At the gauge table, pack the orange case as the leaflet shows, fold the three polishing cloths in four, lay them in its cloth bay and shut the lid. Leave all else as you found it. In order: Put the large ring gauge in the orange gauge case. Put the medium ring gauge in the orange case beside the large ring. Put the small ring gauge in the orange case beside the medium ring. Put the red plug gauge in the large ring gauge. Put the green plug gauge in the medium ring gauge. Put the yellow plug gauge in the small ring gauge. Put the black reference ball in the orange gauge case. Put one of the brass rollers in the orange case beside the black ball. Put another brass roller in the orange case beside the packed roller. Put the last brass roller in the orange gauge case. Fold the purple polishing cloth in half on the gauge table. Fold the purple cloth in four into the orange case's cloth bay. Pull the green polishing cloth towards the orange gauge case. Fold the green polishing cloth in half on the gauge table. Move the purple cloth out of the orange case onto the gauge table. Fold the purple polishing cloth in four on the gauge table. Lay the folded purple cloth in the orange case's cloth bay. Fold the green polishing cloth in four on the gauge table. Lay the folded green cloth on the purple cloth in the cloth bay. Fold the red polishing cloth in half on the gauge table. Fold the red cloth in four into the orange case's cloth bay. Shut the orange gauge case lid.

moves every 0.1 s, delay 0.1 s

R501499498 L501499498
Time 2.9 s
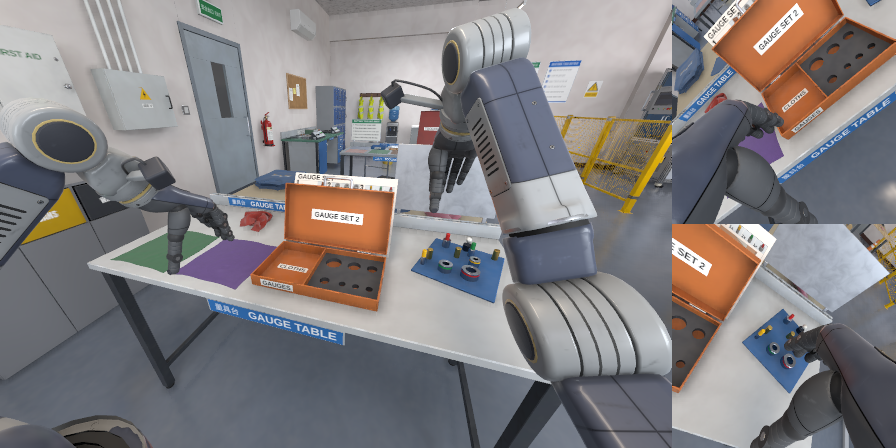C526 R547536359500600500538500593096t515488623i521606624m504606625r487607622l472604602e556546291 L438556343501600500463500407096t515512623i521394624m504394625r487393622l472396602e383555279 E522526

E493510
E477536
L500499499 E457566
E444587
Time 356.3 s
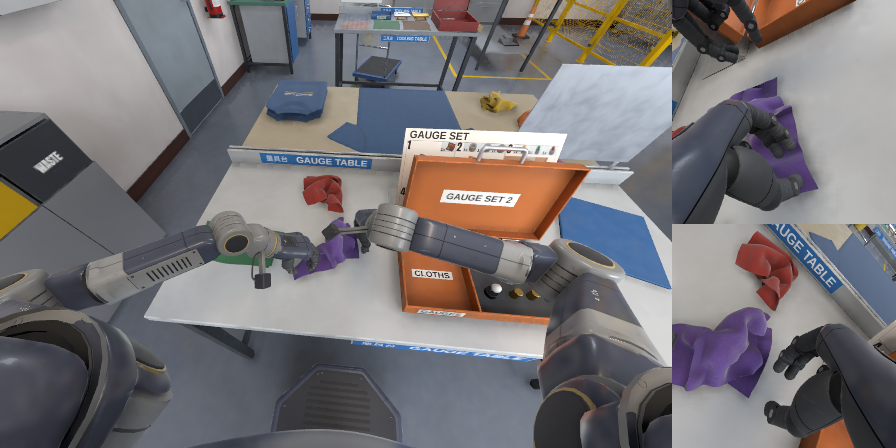C552 R515627336500600499491501600032t515523624i524570626m506570625r490541566l479539560e594587294 L475643325500600500409500459026t515474624i523433625m506433625r490460566l479461560e383585278 E505552

L500507499
L501504499
hold
L500500499
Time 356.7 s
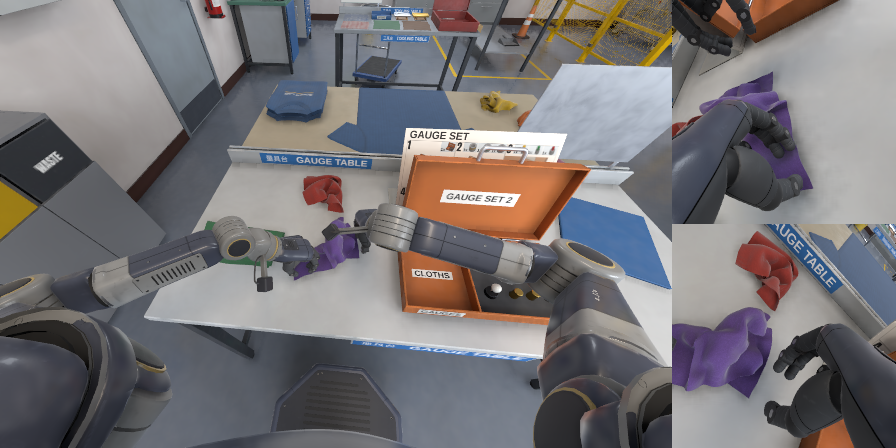C552 R515627336500600499491501600032t515523624i524570626m506570625r490541566l479539560e594587294 L475646325500600500409500459026t515474624i523433625m506433625r490460566l479461560e384587277 E505552

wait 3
L501500499
L501502499
L500504499
L500504499
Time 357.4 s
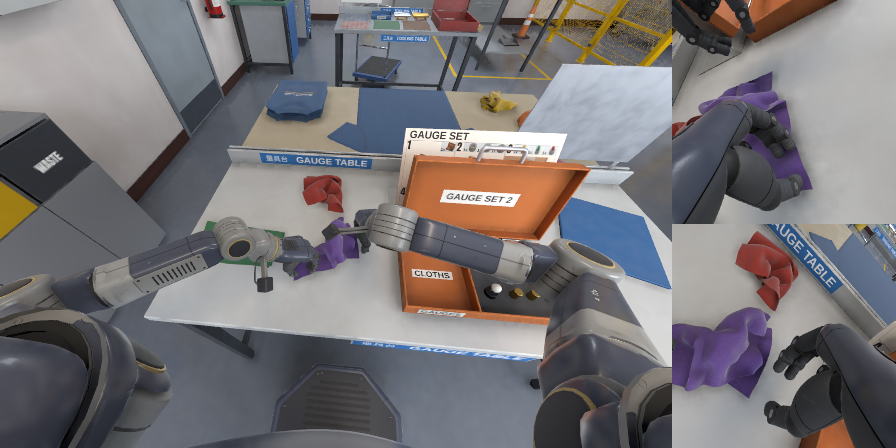C552 R515627336500600499491501600032t515523624i524570626m506570625r490541566l479539560e594587294 L475646325500600500409500459026t515474624i523433625m506433625r490460566l479461560e384587277 E505552

L500503499
L500504499
Lm500499501
hold
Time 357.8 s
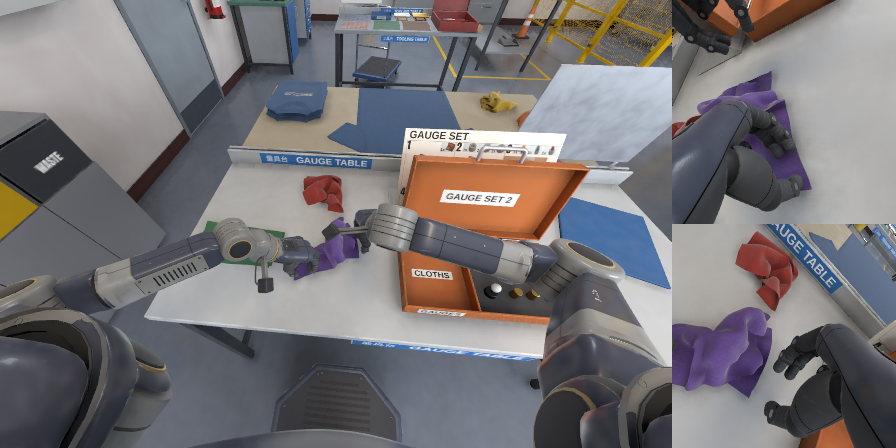C552 R515627337500600499491501600032t515523624i524570626m506570625r490541566l479539560e594587294 L476647325500600501409501459025t515474624i523434625m506434625r490460566l479461560e384588277 E505552

L499503499i501499500m500498501
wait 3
L500503499i500499501m500498501
hold
Lm500497501
hold
Lt500499500i500501500m501498501
Lt500495500i500505500m500504501
Li500506500
Lt500495500i500506500m500505500
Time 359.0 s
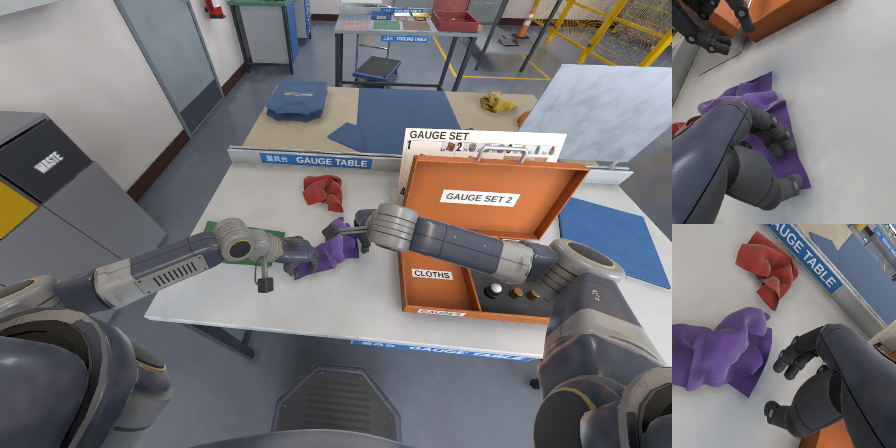C552 R515627337500600499491501600032t515523624i524570626m506570625r490541566l479539560e594587294 L476647325501600501409501459022t515472624i524436626m506435625r490460566l479461560e384588277 E505552

Lt500496500i500506500m500505500
Lt500496500i500506500m500505500
Lt500496500i500506500m500504500
Lt500495500i500506500m500504500
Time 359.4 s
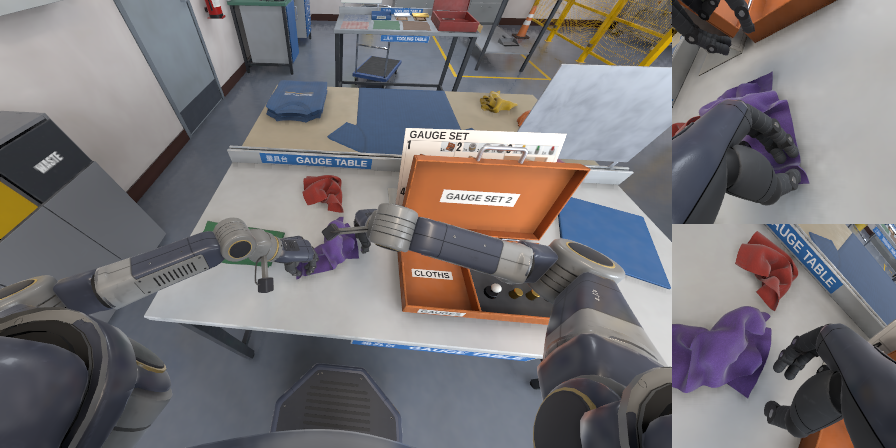C552 R515627337500600499491501600032t515523624i524570626m506570625r490541566l479539560e594587294 L476647325501600501409501459010t515467624i524443626m506441625r490460566l479461560e384588277 E505552

Lt500495500i500506500m500504500
Lt500495500i500506499m500504500
Lt500495500i500506499m500504501
Lt500494500m500504501
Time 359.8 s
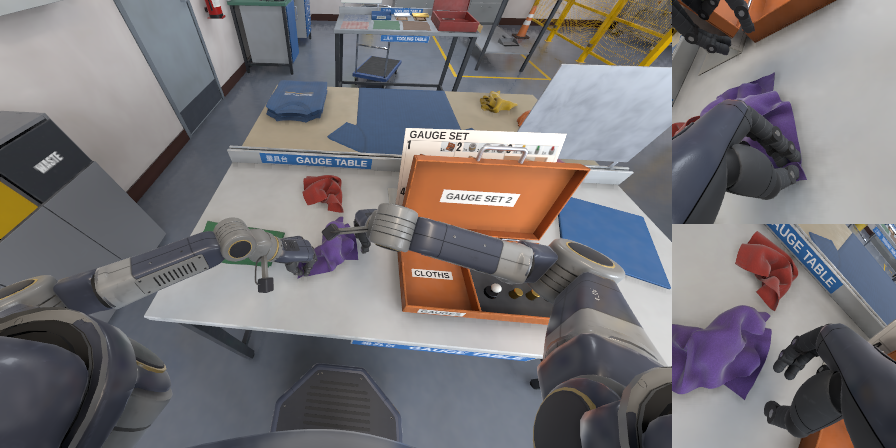C552 R515627337500600499491501600032t515523624i524570626m506570625r490541566l479539560e594587294 L476647325500600500409501459000t515463625i524450626m506446625r490460566l479461560e384588277 E505552

Lt500499500m500505500
Lt501489497i497505499m500504498
Lt503475490i495511495m499511494r500500498l500499498
Lt505463481i493517492m498516490r500500497l501500497
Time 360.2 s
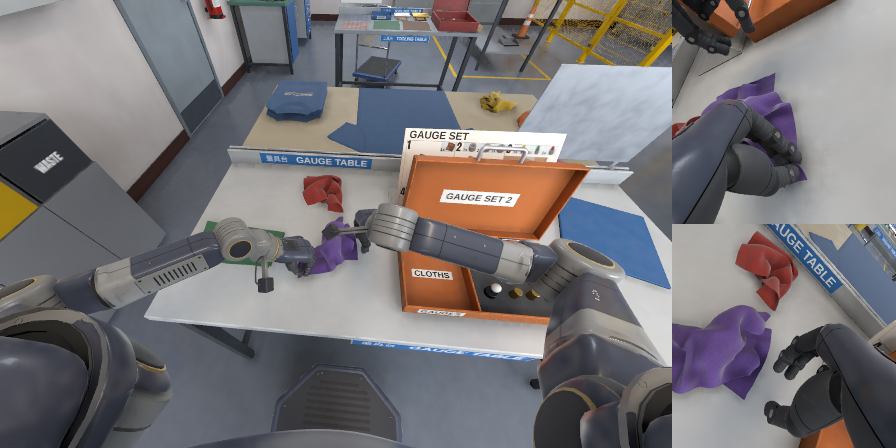C552 R515627337500600499491501600032t515523624i524570626m506570625r490541566l479539560e594587294 L476646325500600501409501459000t514462625i524451625m507448626r490460566l479461560e384587277 E505552

L499503499t506461479i494518491m498517490
Lr500500497l501499497
Lr500500497l501499498
Ll500500498
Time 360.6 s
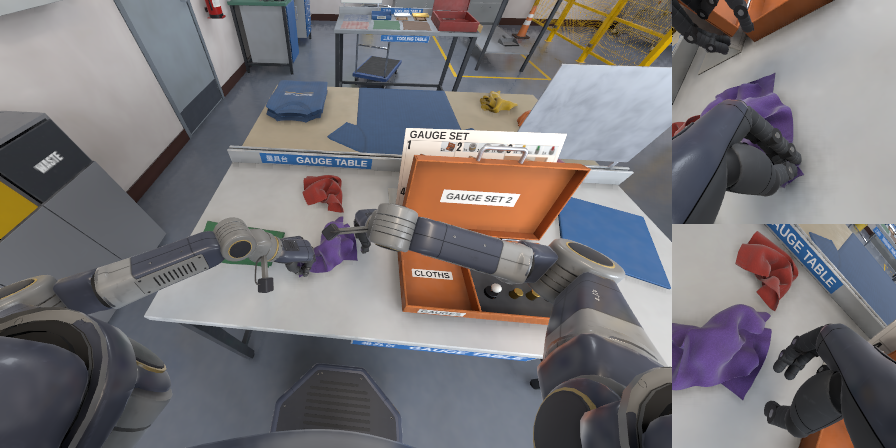C552 R515627337500600499491501600032t515523624i524570626m506570625r490541566l479539560e594587294 L475647325500600500409500459000t514459624i524452625m506449625r490460562l479460556e384587277 E505552

Lr500500497l500500498
Ll500500498
L500503499r500499497l500499498
Ll500499498
Lr500499498
hold
Lr499499499l500499499
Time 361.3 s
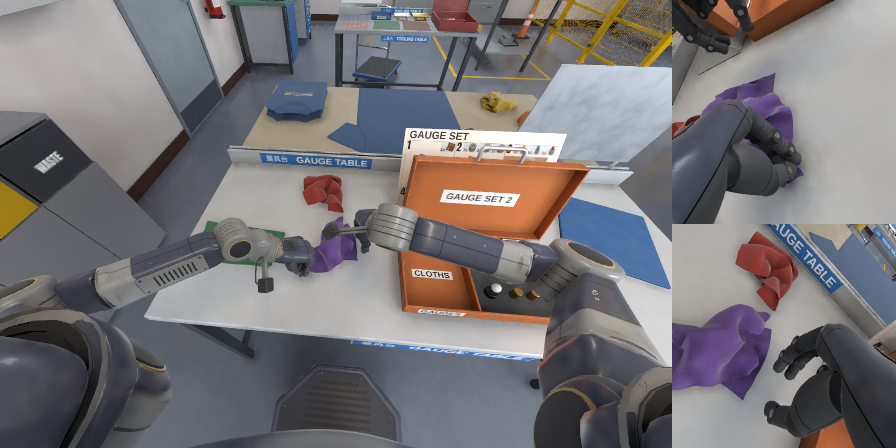C552 R515627337500600499491501600032t515523624i524570626m506570625r490541566l479539560e594587294 L475647325500600500409500459000t514459624i524452625m505450625r490459557l478459552e384588277 E505552

L500502499
Lr499499499
Lr500499499
hold
L500503499
hold
Lr500499500
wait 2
L498497499500502500500
L497492500500504500500
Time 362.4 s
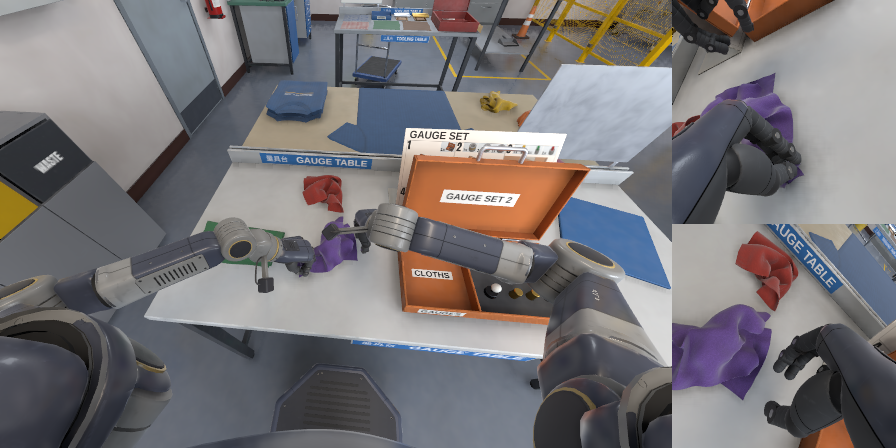C552 R515627337500600499491501600032t515523624i524570626m506570625r490541566l479539560e594587294 L476647325500600500409500459000t514459624i524452625m505450625r490457556l478458551e384588277 E505552

L497485501500507500500
L497480501500509500500
L497478502500510500500
L496480502499510500500
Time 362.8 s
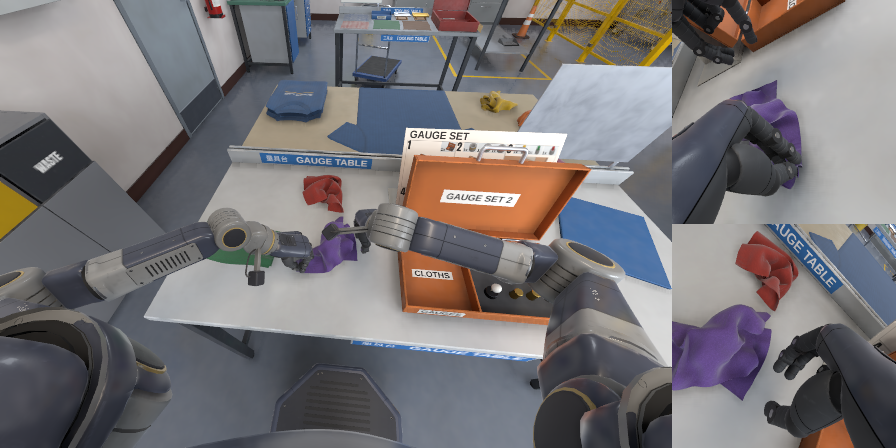C552 R515627336500600499491501600032t515523624i524570626m506570625r490541566l479539560e594587294 L474641326500600500405500468000t514459624i524452625m505450624r490457556l478458551e383583278 E505552

L496482503499510500500
L496483503500511500500
L496484503500511500500
L495484504500511500500e502491509
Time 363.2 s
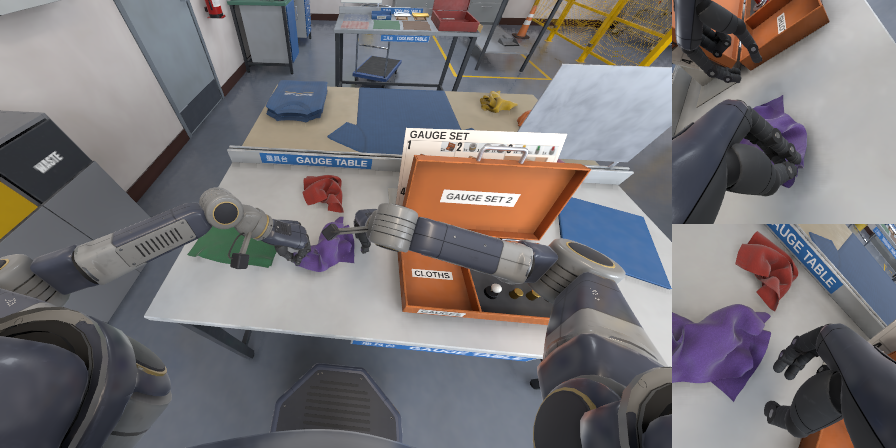C552 R515627336500600499491501600032t515523624i524570626m506570625r490541566l479539560e594587294 L472633327500600500401500483000t514459624i524452625m505450624r490457556l478458551e383579281 E505552

L495485504500511500500e503490510
L496485504500512500500
L496485505500512500500
L496486506500512500500
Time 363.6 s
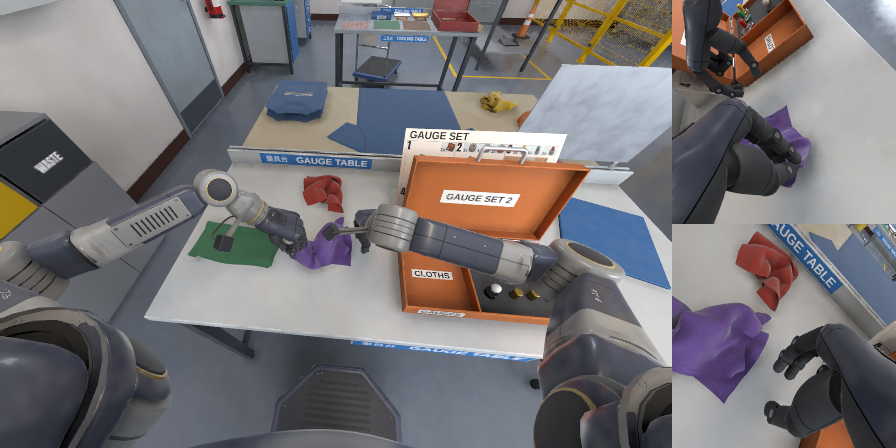C552 R515627336500600499491501600032t515523624i524570626m506570625r490541566l479539560e594587294 L470626329500600500400500501000t514459624i524452625m505450625r490457556l478458551e384576285 E505552

L495487506500513500500
L495488506500513501500
L495489506500513501500
L496489506500513500500
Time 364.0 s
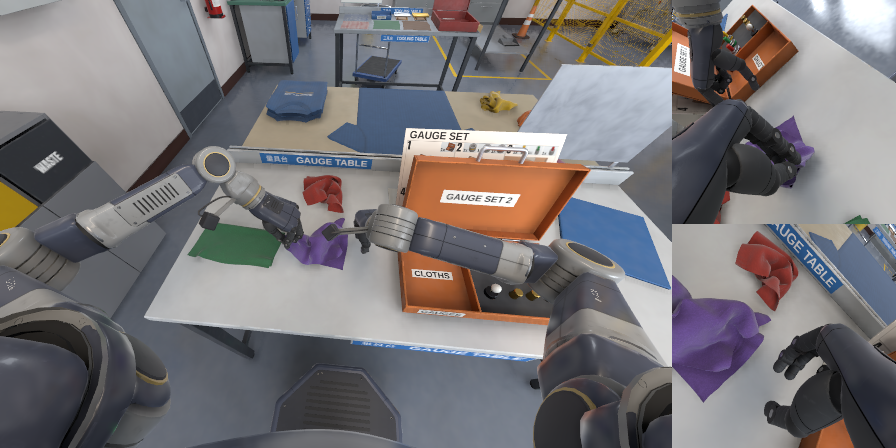C552 R515627336500600499491501600032t515523624i524570626m506570625r490541566l479539560e594587294 L467620333500600500403500523000t514459624i524452625m505449625r490457556l478458551e387573291 E505552

L496490507500512500500e508491514
L496493506500510500500
L497495504500508500500
L499496502500506500500
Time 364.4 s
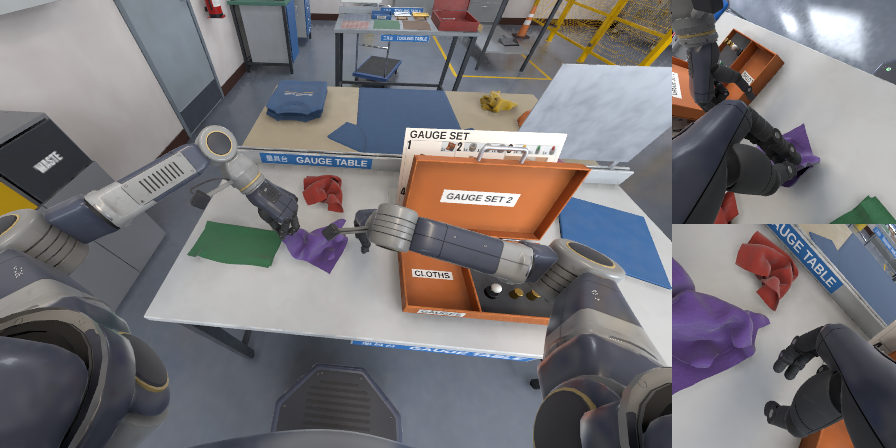C552 R515627336500600499491501600032t515523624i524570626m506570625r490541566l479539560e594587294 L465616336500600500407500538000t514459624i524452625m505449625r490457556l478458551e389570295 E505552

hold
L500499499
hold
hold
R497500498500496500500t500504500i500495500m500496500 L500500499
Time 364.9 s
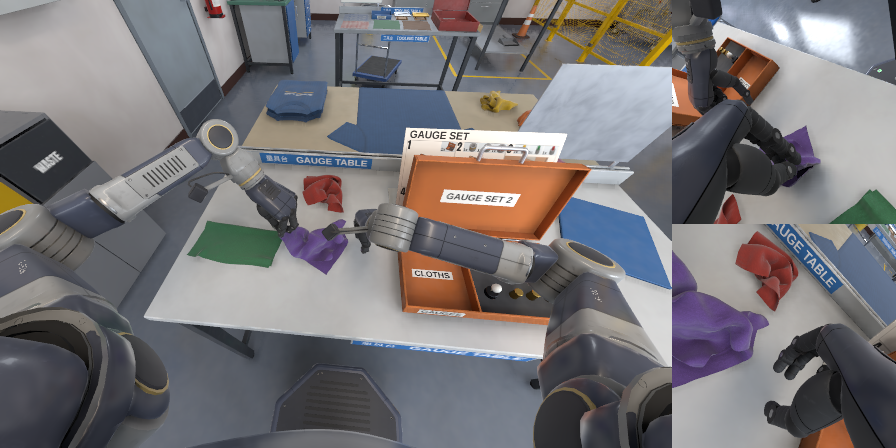C552 R515627336500600499491501600032t515523624i524570626m506570625r490541566l479539560e594587294 L465615336500600500409500542000t514459624i524452625m505449625r490457556l478458551e390570296 E505552

R493500497500492500500i500496499m500498499
R489501496500489500500t501516497i499491498m500492498r500500498l500501498
R486501495500486500500t500501500i500498500m500499500r500499500l500501500
R485502495501485500500t501511497i499493499m500494499r500500498l500500499
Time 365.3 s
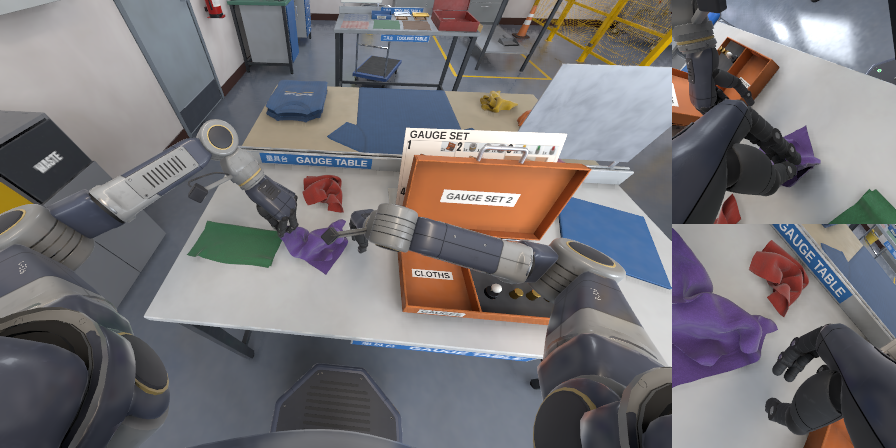C552 R512627335500600499481501598022t515529624i523565625m506567624r490541566l479539559e594587294 L465615336500600500409500542000t514459624i524452625m505449625r490457556l478458551e390570296 E505552

R486503495501485501500t499494502i501503501m500501501r500500501l500499501e501496501
R486503494500484501500
R486503495500484500500l500500501
R486504495500485500500
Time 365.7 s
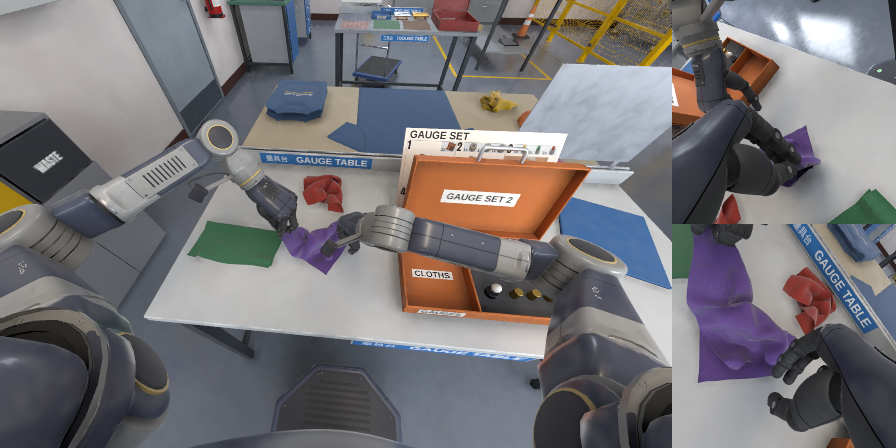C552 R505629334500600500458500591019t515531624i524564625m506564625r490540566l479539559e594586295 L465615336500600500409500542000t514459624i524452625m505449625r490457556l478458551e390570296 E505552

R486505495500485501500m500501500
R486505495500485501500
R486506495500485500500e498496504
R485507495500483500500e495494506
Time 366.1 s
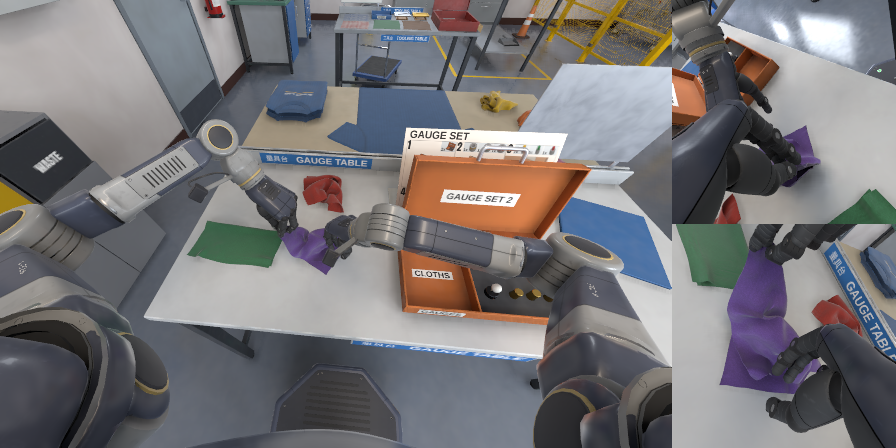C552 R499631332500600500438500579023t514528625i524566625m506566625r490540566l479539560e593585296 L465615336500600500409500542000t514459624i524452625m505449625r490457556l478458551e390570296 E505552

R484508495500482500500e494496506
R483509495500483501500e492498506
R484511495500484501500e492499506
R489513496501486500500
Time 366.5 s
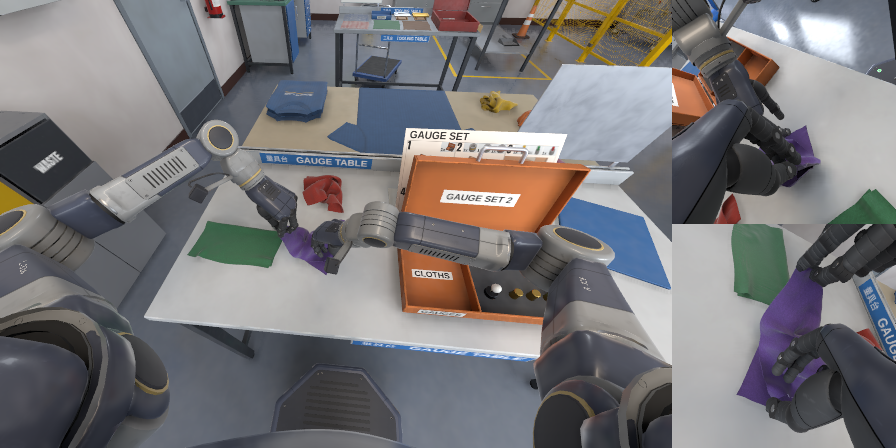C552 R492635330500600499420500560023t514528625i524566625m506566625r490540566l479539560e590583298 L465616336500600500409500542000t514459624i524452625m505449625r490457556l478458551e390570296 E505552

R492515497501488500500
R496515498500492500500
R500515498500495500500
R501512499
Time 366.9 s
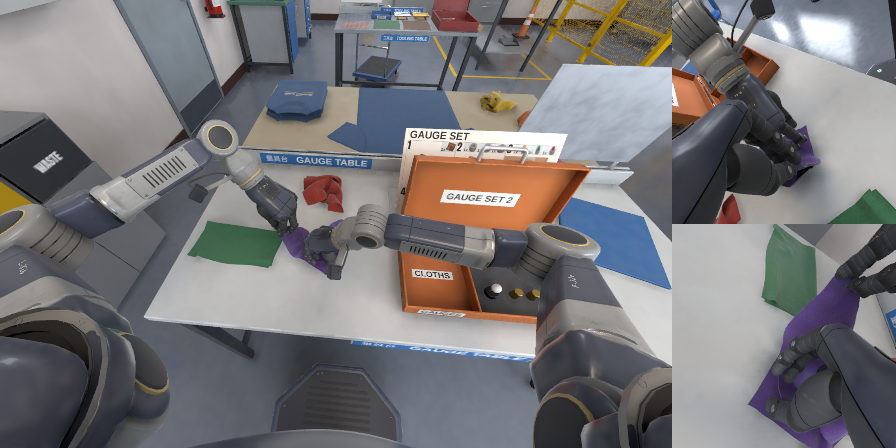C552 R488641329501600500410500544023t514528625i524566625m506566625r490540566l479539560e587584300 L465615336500600500409500542000t514459624i524452625m505449625r490457556l478458551e390570296 E505552

R501509499500499501500
hold
hold
hold
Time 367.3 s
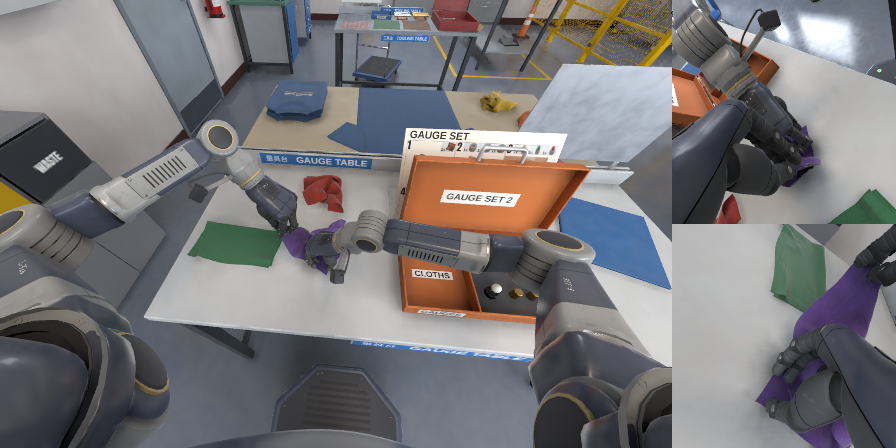C552 R488646329500600500409500542023t514528625i524566625m506566625r490540566l479539560e587587299 L465615336500600500409500542000t514459624i524452625m505449625r490457556l478458551e390570296 E505552

R499500498
R498500497
hold
hold
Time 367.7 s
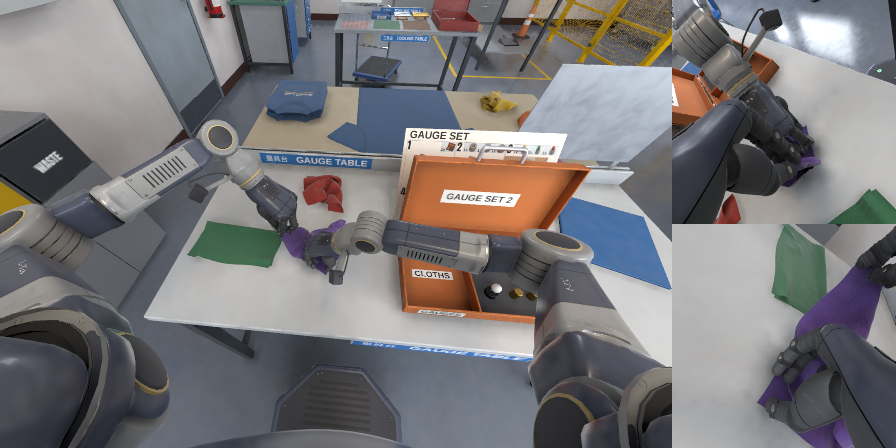C552 R487646328500600500409500542023t514528625i524566625m506566625r490540566l479539560e587587299 L465615336500600500409500542000t514459624i524452625m505449625r490457556l478458551e390570296 E505552

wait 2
R501501499
R500503499
R500504499
R501504499
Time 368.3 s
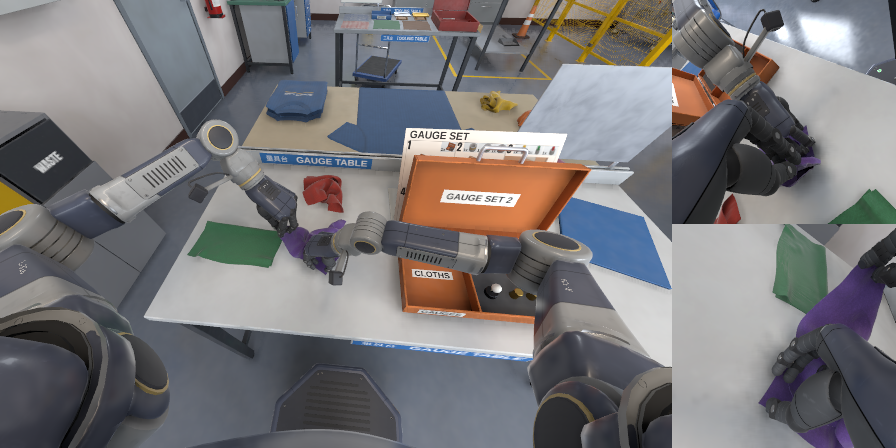C552 R487646328500600500409500542024t514527625i524566625m506566625r490540566l479539560e587587299 L465615336500600500409500542000t514459624i524452625m505449625r490457556l478458551e390570296 E505552

Rt501501499
R501503500
hold
Rt501501500
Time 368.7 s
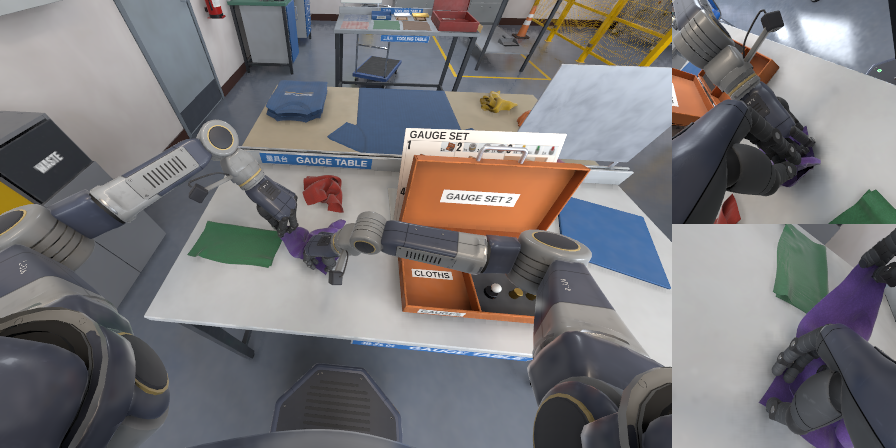C552 R487647329500600500409500542023t515527624i524566625m506566625r490540566l479539560e586587299 L465616337500600500409500542000t514459624i524452625m505449625r490457556l478458551e390570296 E505552

Rt501501500
Rt501502500i499498500m500499500
R501503499t501507499i499496499m500497499r500500498l500500498
Rt501509498i499494499m500496499r500500497l501500497
hold
Rt500502500i500498500r500500497l501501497
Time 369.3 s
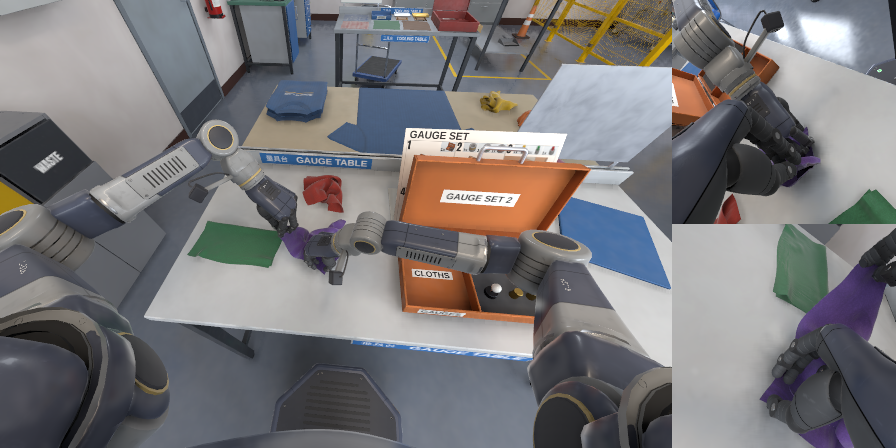C552 R487647329500600500409500542016t515532623i523562625m506563624r490540565l479539558e587587299 L465615337500600500409500542000t514459624i524452625m505449625r490457556l478458551e390570296 E505552

Rt500498501m500500501r500500497
Ri500501500l500500498
R501502499t500505499i500497499m500497499r499501498l500500499
Rt502517494i499491497m500491497
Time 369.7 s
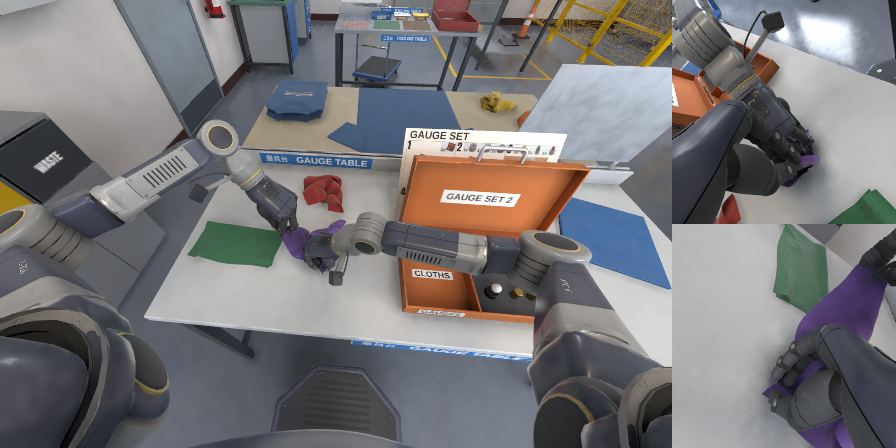C552 R487647329500600500409499542011t516535623i523560625m506562624r491540561l479540555e587588299 L465615337500600500409500542000t514459624i524452625m505449625r490457556l478458551e390570296 E505552

R501503499t503528487i498485494m499486493r500501498l500501499
Rt503525488i498486495m499487494r500501498l500501498
R501502499r500501497
Rm500490496l500501498
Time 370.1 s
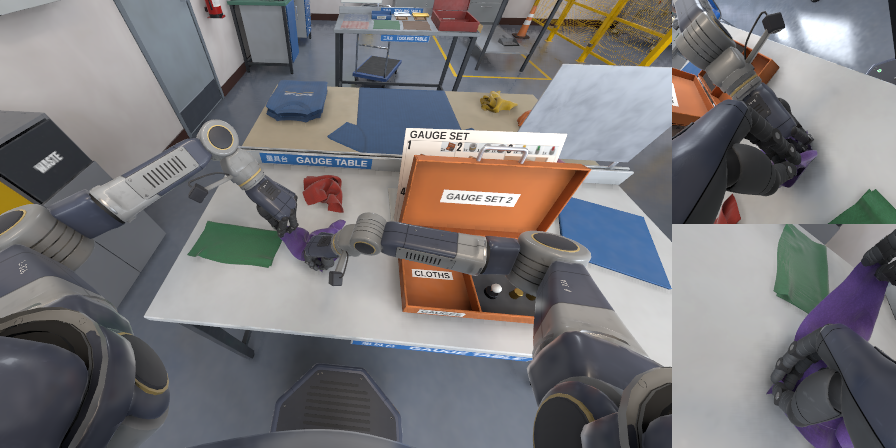C552 R487647329499600500409499542000t516545620i523556623m505555621r490541559l479541554e587588299 L465615336500600500409500542000t514459624i524452625m505449625r490457556l478458551e390570296 E505552

R501503498t504521489i497487495m500489496r500501498l500501498
Rt504522488i497486494m500488495r500501498
hold
R502503499t504523488i498486494m499488494
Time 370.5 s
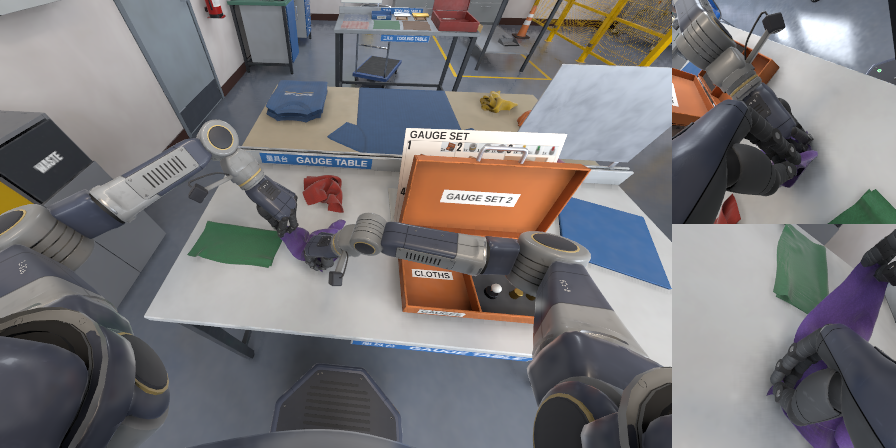C552 R487647329499600500409499542000t515545620i522554623m506555622r490542557l478542551e587588299 L465615336500600500409500542000t514459624i524452625m505449625r490457556l478458551e390570296 E505552

hold
hold
R502503499t504522488m501488494
Rt504522488
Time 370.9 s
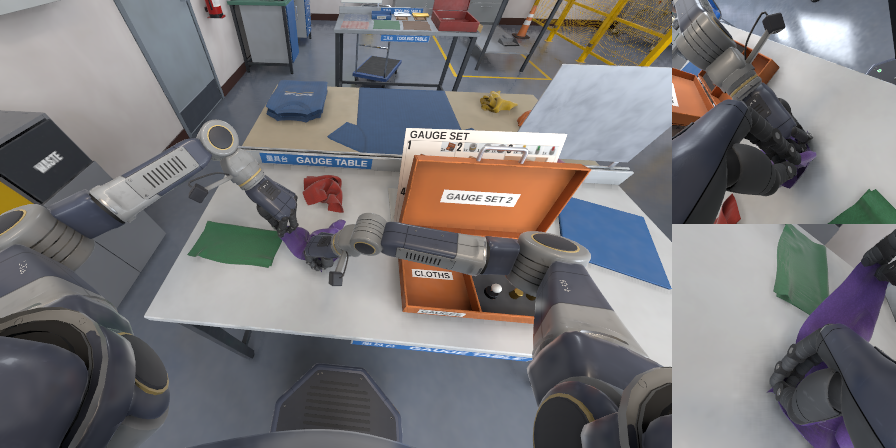C552 R487647329499600500409499542000t515546620i523551623m504554622r490543556l478542551e587588299 L465615336500600500409500542000t514459624i524452625m505449625r490457556l478458551e390570296 E505552

hold
R501504499t503523488i497488495m498487494
hold
Ri497487494
R501503499t503525487i498486494m497487494
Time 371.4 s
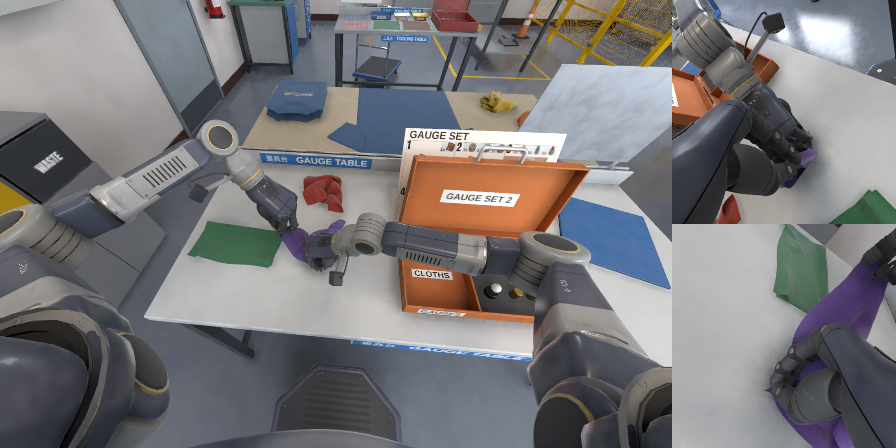C552 R487647329499600500409499542000t516546621i522552624m508554623r490543556l478542551e587588299 L465615337500600500409500542000t514459624i524452625m505449625r490457556l478458551e390570296 E505552

hold
hold
Rm501489494
Rt503514492i495491496
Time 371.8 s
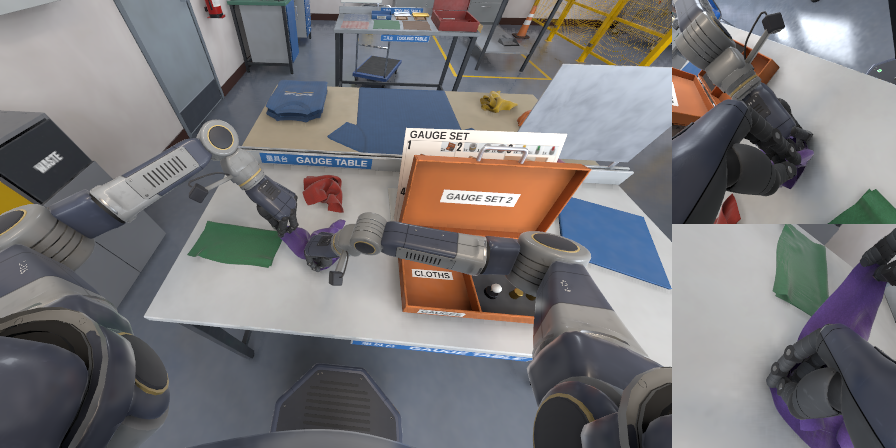C552 R487647329499600500409499542000t516556617i525547622m503548621r490543556l478542551e587588298 L465616336500600500409500542000t514459624i524452625m505449625r490457556l478458551e390570296 E505552

Rt503509495m500496498
R501502499m500497499
Rt501510494i496491496m500498500
Rm500498500
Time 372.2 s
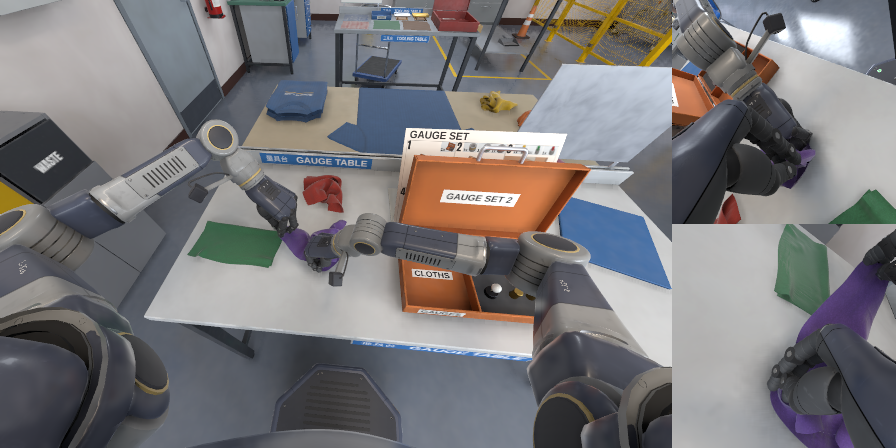C552 R487648328499600500409499542000t517560615i523546622m505541617r490543556l478542551e586588299 L465615337500600500409500542000t514459624i524452625m505449625r490457556l478458551e390570296 E505552

hold
hold
R504498499 L501497499500502500500
R506492498 L501494499500503500500
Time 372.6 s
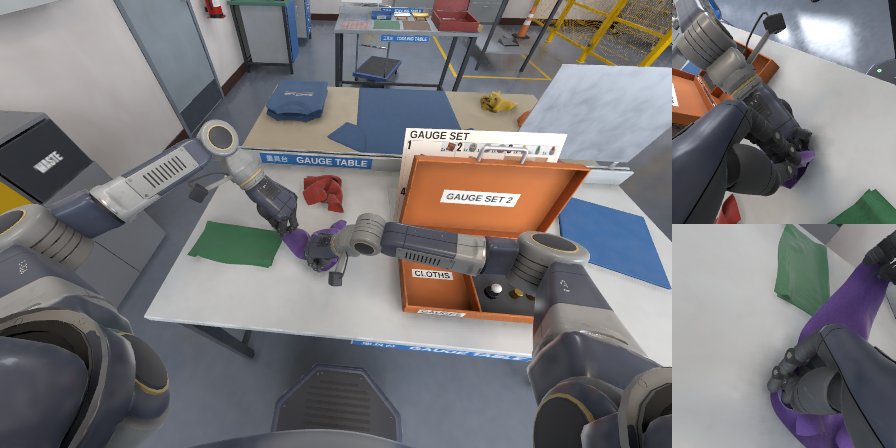C552 R487648328500600500409500542000t515562614i523544622m505541618r490543556l478542551e586588299 L465615336500600500410500543000t514459624i524452625m505449625r490457556l478458551e390570296 E505552

R507485498 L501491499501504501500
R508481498500500499500 L501490498501505501500
R508480498 L501489498500506500500
R508481497 L501490499500505500500
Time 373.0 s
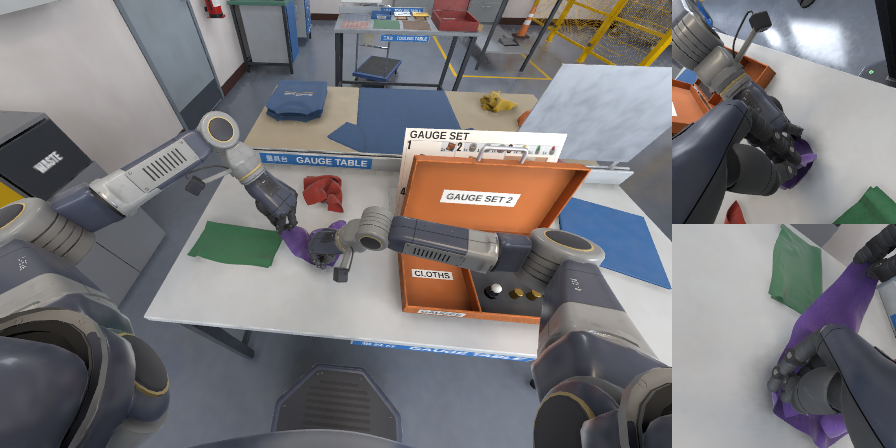C552 R490640328501600500409500542000t515562614i523545622m505541618r490543556l478542551e590584298 L465611336500600500413500550000t514459624i524452625m505449625r490457556l478458551e391568298 E505552

R505488498 L501494499500503500500
hold
R500499499
Rt504507496i497493497r500501499l500500499
Rt502500500i498496498m501502501r500501498l500501498
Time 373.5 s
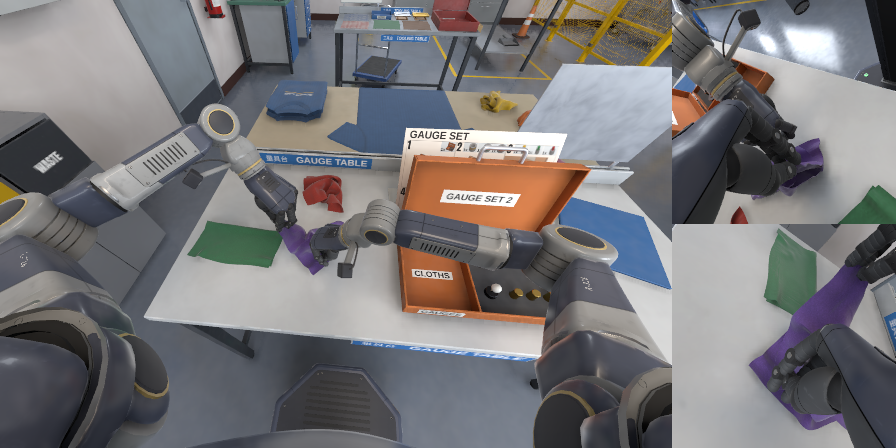C552 R492637328501600500409501542000t515562614i523545622m505541618r490543556l478542551e591583298 L465610336500600500415500552000t514459624i524452625m505449625r490457556l478458551e392567299 E505552

Rt501493505i499500500m501505504
Rt500491506i500502500m500506504l500500499
Rt498483508i501506500m500512505r500498502l500499501
Rt497472509i502514500m500515503r500498506l501498505
